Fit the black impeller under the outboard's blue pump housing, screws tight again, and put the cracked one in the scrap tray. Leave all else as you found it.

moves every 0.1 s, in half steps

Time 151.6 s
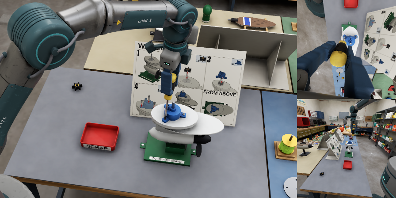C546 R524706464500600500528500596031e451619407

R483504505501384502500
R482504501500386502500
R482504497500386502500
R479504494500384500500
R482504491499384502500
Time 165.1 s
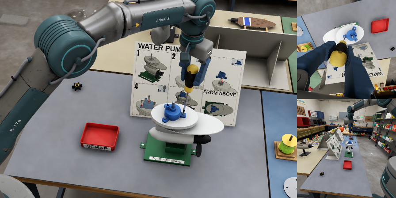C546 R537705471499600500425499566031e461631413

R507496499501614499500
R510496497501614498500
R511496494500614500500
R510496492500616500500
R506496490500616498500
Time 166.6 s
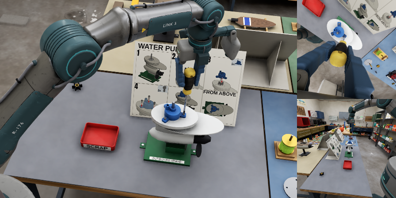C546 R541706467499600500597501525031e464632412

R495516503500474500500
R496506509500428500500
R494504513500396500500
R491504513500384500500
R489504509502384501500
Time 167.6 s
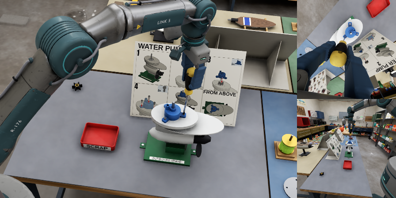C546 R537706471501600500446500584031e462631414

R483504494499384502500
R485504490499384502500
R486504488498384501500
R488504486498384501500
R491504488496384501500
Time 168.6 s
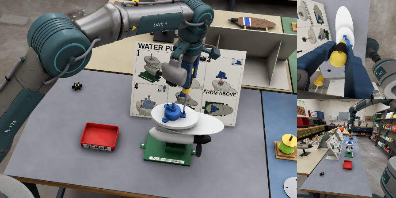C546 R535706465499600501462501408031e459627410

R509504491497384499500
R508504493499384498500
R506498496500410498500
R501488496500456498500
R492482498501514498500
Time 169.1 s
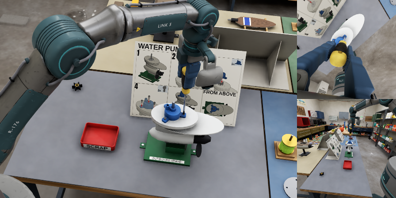C546 R537705464499600500532501405031e461628410

R487484500501572498500
R482492503501604498500
R485498507500612500500
R489498509500614502500
R491496512501614502500
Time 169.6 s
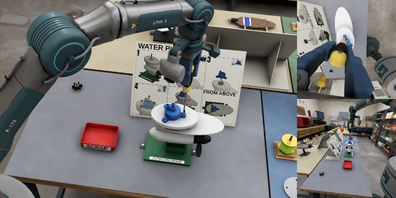C546 R535704466500600500438500421031e459626410

R491496512500614500500
R496496513500614500500
R498498513500614500500
R503498510502614501500
R505496507502614500500
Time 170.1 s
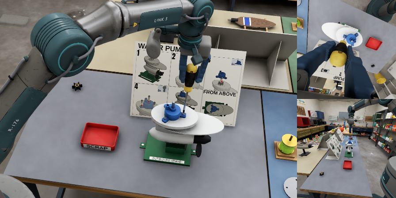C546 R535704469499600500402499518031e460628412

R506496506502614500500
R507498508499614498500
R509496504499614498500
R509496498501614499500
R510496497501616498500
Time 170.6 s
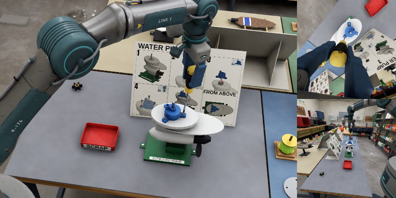C546 R538704471500600501470499595031e462631414

R511496494500616500500
R510498492500614500500
R506498490500614498500
R501496487500614498500
R498496487499614498500
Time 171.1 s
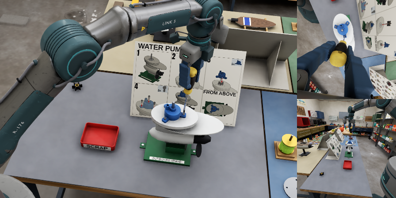C546 R541704468500600500571500570031e464633413

R497496484502614499500
R496496486501588498500
R497494492500542500500
hold
hold
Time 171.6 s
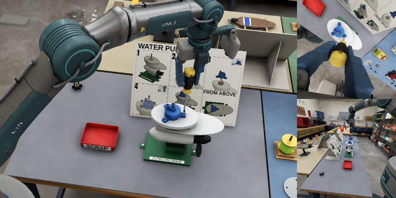C546 R541704467500600500596500527031e464632412

R496498499500500500500
R494504498500502500500
R494514498
R495516503500474500500
R496508509500428500500
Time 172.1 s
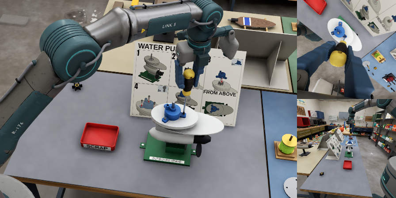C546 R541706467499600500592500540031e464632412

R495506513500396500500
R490506515500384500500
R489506512502384501500
R485506511501384502500
R484506507501384502500
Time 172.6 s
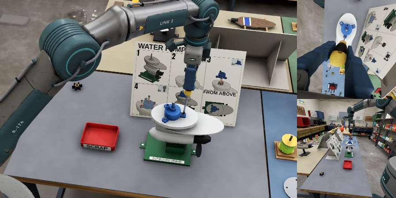C546 R539706470501600499508501600031e463633414

R482506502502384502500
R484506500502384504500
R484506498499384504500
R484506497498384504500
R485506490500384503500
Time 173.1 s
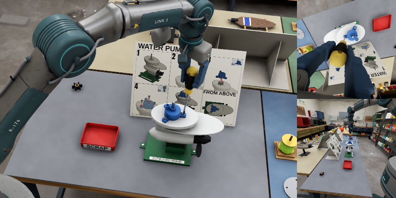C546 R536706470501600500415501553031e461630413

R486506488500384503500
R488506486499384503500
R491506488497384503500
R494506486496384502500
R497506485498384502500
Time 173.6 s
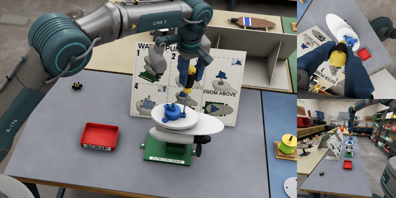C546 R535706467500600501414500450031e459627411

R497506483498384499500
R501506486498384499500
R505506488497384500500
R510506492496384500500
R508506493498384499500
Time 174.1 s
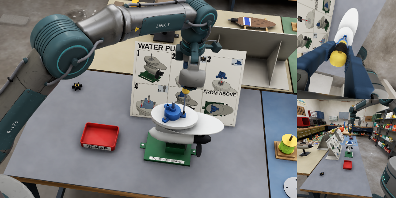C546 R537706465498600501505501400031e461628410

R506500496498412498500
R498490498498458498500
R492484498499514498500
R486486497501570498500
R482492504501604498500
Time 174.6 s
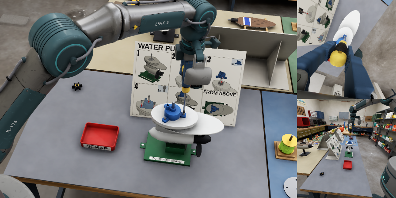C546 R536705464500600500499500400031e460627410

R485496507500612500500
R487498512500614500500
R493496511501614502500
R496496509501614502500
R497498511500614500500
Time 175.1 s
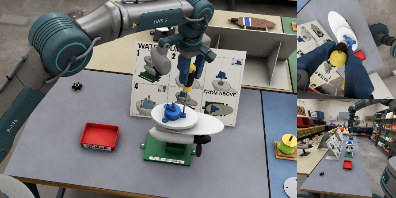C546 R535705467499600500411499455031e459627411

R497496512501614498500
R500496513501614498500
R505496507502614500500
R506498506502614500500
R510498505500614500500
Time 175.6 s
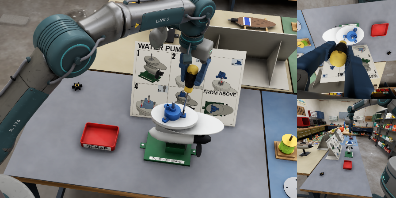C546 R536705470499600500418499558031e461630413

R509496504500614500500
R509496498501614499500
R509496494501614498500
R507496494501616498500
R508498491500616500500
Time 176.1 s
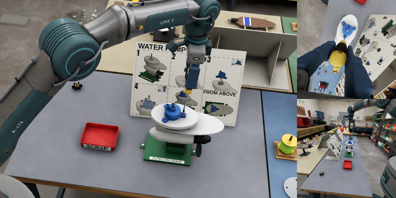C546 R540705470499600501514499599031e463632413

R504496490500614498500
R503496489500614498500
R499494489499614498500
R499496486500614500500
R497496488500588500500
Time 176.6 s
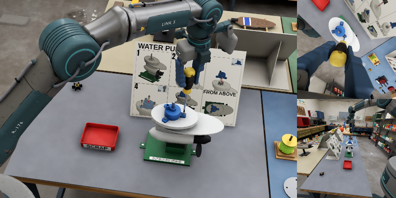C546 R541704467500600501593500536031e464632412

R496498494500542500500
hold
R496498499
R497496497500500500500
R495500496
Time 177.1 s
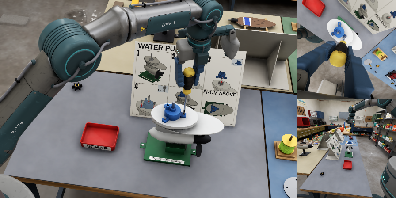C546 R541705467500600500596500526031e464631412

R494510498
R495514503500476500500
R496506507500428500500
R494504511500396500500
R493504512499386502500
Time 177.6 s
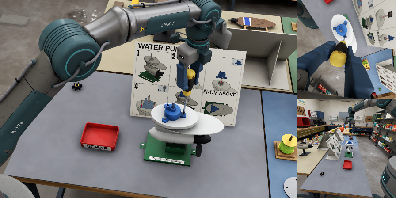C546 R541706468500600500568500574031e464632413

R489504512499384502500
R486504505501384502500
R485504505501384502500
R484504501500384502500
R482504502498384502500
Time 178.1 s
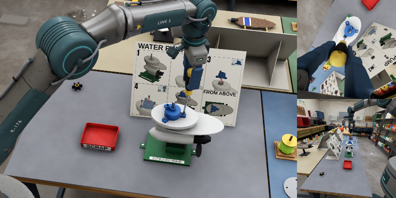C546 R538706470501600501466500594031e462631413

R486504497499384504500
R486504493498384504500
R486504492498384503500
R486504488498384501500
R489504487498384501500
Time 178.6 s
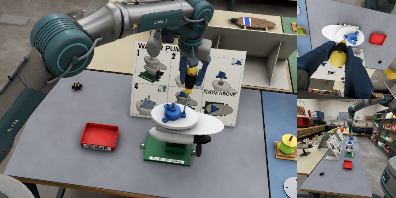C546 R535706469500600502401500513031e460628412

R491504488496384501500
R494504486496384500500
R497504485498384500500
R498504484498384499500
R503504485498384499500
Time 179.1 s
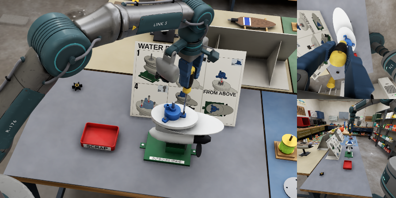C546 R535706466499600502443501418031e459627410

R505504490496384498500
R505504493496384497500
R509504495498384499500
R506498494500410498500
R499488496500458498500
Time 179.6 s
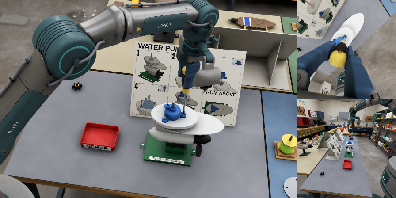C546 R537706464499600501533501405031e461628410

R492482500499516498500
R487484502499570497500
R484494504501602498500
R487496507500612500500
R491496509500614502500
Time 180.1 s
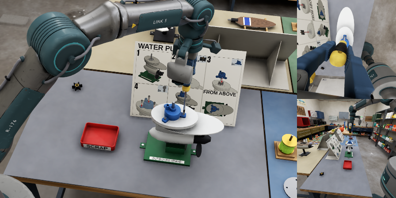C546 R535704466500600500457500410031e459626410

R495498510501614502500
R492498510502614499500
R494496508501614499500
R498494511500614500500
R503496508502614501500
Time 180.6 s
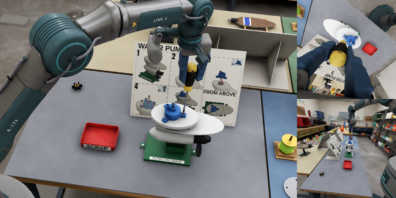C546 R535704469499600500400499496031e460628412

R507498509500614500500
R507496508500614500500
R505498503502614499500
R505498502501616497500
R509496498501616499500
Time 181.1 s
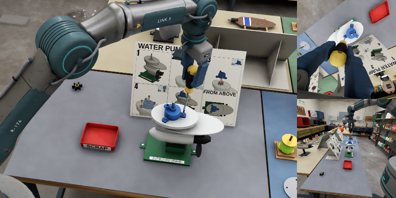C546 R538704470500600500451499587031e462631413

R511496498500614500500
R509498493500614500500
R506498491500614498500
R502496490500614498500
R501494489500614498500
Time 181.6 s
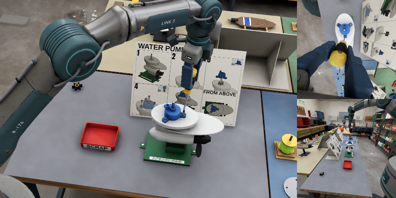C546 R540704469499600500554500584031e464632413

R499496489499614498500
R500496487500614500500
R497496488500588500500
R497496492500542500500
hold
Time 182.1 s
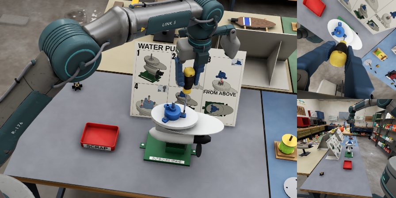C546 R541704466499600500596500527031e464631412

R496498499500502500500
hold
hold
R494508498
R494516500500492500500
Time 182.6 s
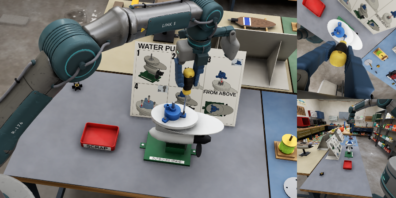C546 R541706466499600500596501527031e464631412

R497512505500452500500
R495506509500410500500
R493506512500390500500
R489506512500384500500
R488506508501384501500
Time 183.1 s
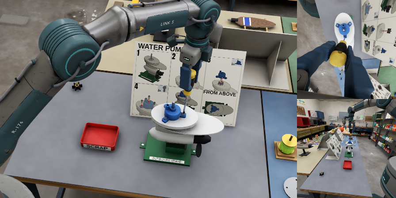C546 R540706469501600500540500591031e463632413

R485504506501384502500
R485506507499384503500
R482506504498384502500
R486504500500386504500
R485504495501386504500
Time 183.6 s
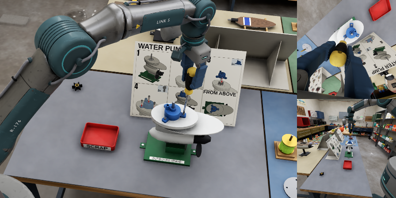C546 R537706470500600500438500579031e462631413

R484504492499384502500
R486502492499392501500
R488494493498432501500
R497484497499484503500
R506480505499544502500
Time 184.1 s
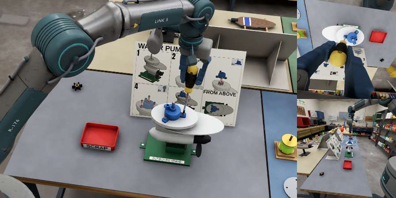C546 R536704470500600501406499534031e460629412

R510484512498592501500
R511490519499610498500
R508492524500614497500
R505492525501614498500
R499494527501614498500
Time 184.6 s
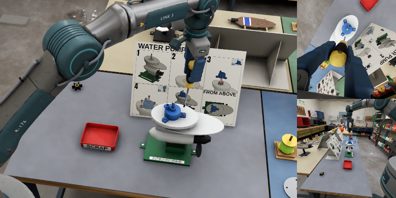C546 R539703476499600500483500598031e464636417

R488496526501614498500
R479498523500614498500
R472496513502614498500
R467498502502612499500
R462498494502612499500
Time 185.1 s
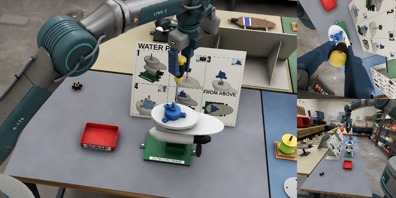C546 R533703480500600500579500562031e461634418

R463500489500614500500
R464500482500614500500
R467502478500614500500
R475504477500614500500
R482504482500606500500
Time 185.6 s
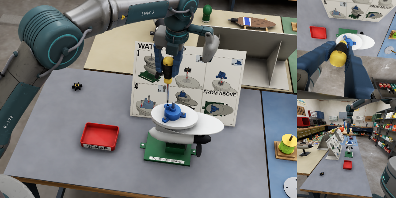C546 R526705475500600501592500460031e455625414

R488502489500566500500
hold
R497498499498504501500
hold
hold
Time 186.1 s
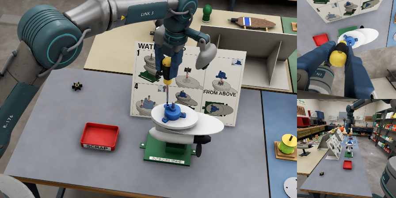C546 R525705474499600500582500442031e454624413

R496508498
R496516498502492499500
R501512504500450500500
R506508506500406500500
R506508508500386500500
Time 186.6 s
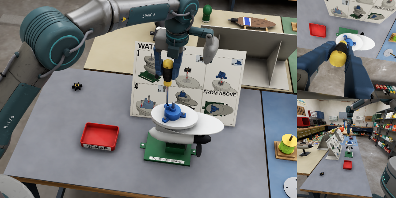C546 R526707475499600500599501486031e455626414

R503508512500382500500
R496506512500382498500
R494506509502382498500
R493506510502382501500
R494506511500382503500
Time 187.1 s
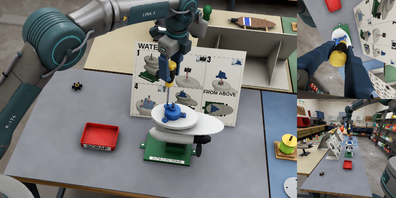C546 R526707478500600500556500583031e456627416

R491506511500382503500
R486506508501382502500
R482506503502382499500
R484506501502382502500
R484506499500382502500
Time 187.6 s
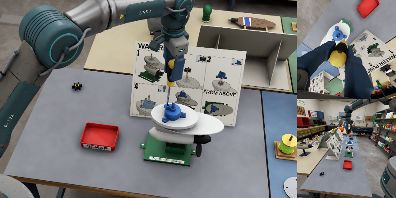C546 R524707480501600501451500587031e454627416

R484506496499382502500
R485506494499382502500
R486506491499382501500
R488506491496382502500
R492506488499382502500
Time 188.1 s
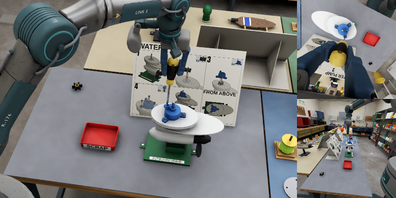C546 R521707478500600501400500494031e452624415

R495506486498382502500
R494506485498382500500
R497506486498382499500
R504506488497382500500
R506504489497382500500
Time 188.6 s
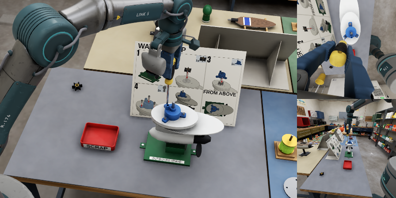C546 R522707475499600501461500408031e453623413

R506506490499382498500
R504506493499382496500
R504506498498392496500
R504506499498432498500
hold
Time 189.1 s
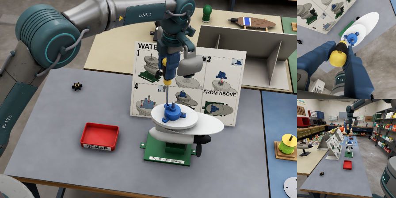C546 R524707474499600500544501410031e454624413

R499506497501496498500
hold
hold
R496494498
R496484498500508500500
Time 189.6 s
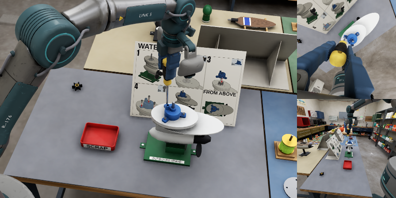C546 R524706474499600500543501410031e453624413

R492482498500548500500
R485488500501592498500
R482494503501610498500
R487496507500612500500
R493498511500614502500
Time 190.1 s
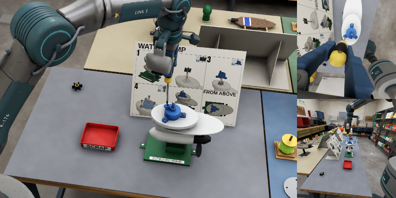C546 R521705475500600500457500410031e451622413

R493498511501614502500
R493496511500614500500
R496496510500614500500
R501496510500614500500
R503496508502614501500
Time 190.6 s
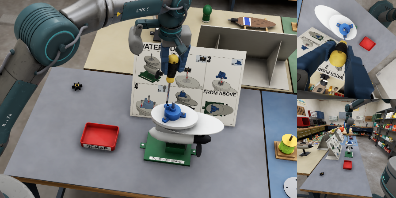C546 R521705478499600500400499496031e452624415

R505498505502614500500
R504498506500614498500
R506496505499614498500
R507496501502614499500
R509496498502616499500
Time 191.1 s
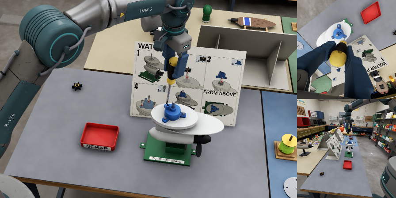C546 R524705480499600501450499587031e454626416

R510498497500616500500
R509498495500614500500
R505496493500614498500
R502496490500614498500
R499496490500614498500
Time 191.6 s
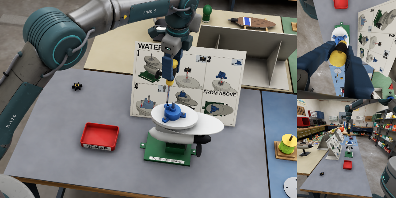C546 R526705478499600500554500584031e456627416

R499496485502614499500
R497496487502606499500
R496496492500566500500
R495496497498524499500
hold
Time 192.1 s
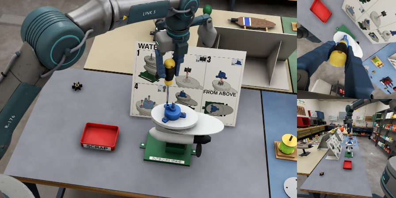C546 R526705476500600500593500536031e455626415

hold
R496508499
R499518502499492502500
R500514506499452502500
R496506509500410500500
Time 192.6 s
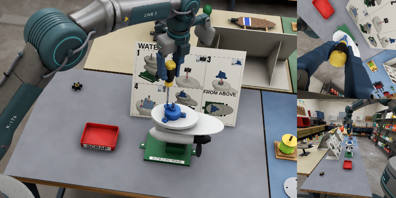C546 R527707477499600500581501558031e456628416

R490506510501388498500
R488506508501384498500
R490506507501384502500
R490506507500384504500
R486504503500384502500
